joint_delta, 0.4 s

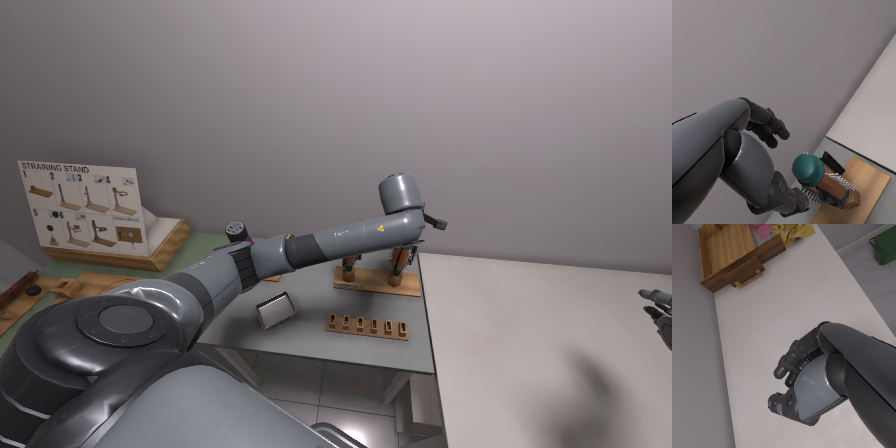R joints 4 43 1 123 22 -89 145, 576 -398 340, 79 31 -54, -8 -81 -59, 17, tips 17 30 124, 25 64 124, 6 63 124, -13 40 66. L joints 39 32 -44 106 20 -82 54, 620 63 280, 4 -1 -100, -100 8 -5, 66, tips 16 -5 124, 27 -88 125, 6 -88 125, -13 -41 66. Torso joints 798. Base. Camera 125 35 756, 63 32 -70, 44 -90 0

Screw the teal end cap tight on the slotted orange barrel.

R501500501498501500499501t501500500i500500500m500500500r500500500 L323685626747506644427514t501507500i500493500m500494500r500500500 B500500500
